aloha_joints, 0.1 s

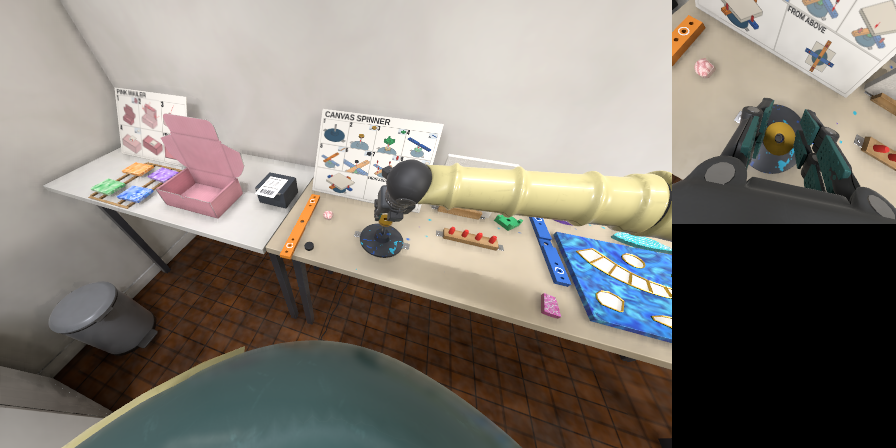R joints 102 18 84 121 66 73 80, 610 187 116, 47 27 -84, 50 -87 0, 38. Torso joints 546. Base. Camera 118 44 575, 58 38 -72, 55 -84 0
[1.777, 0.316, 1.459, 2.119, 1.147, 1.281, 1.388, 0.34, 0.546, 0.000, 0.000, 0.000]

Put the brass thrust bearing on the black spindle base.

[1.769, 0.317, 1.449, 2.120, 1.131, 1.276, 1.393, 0.26, 0.546, 0.000, 0.000, 0.000]
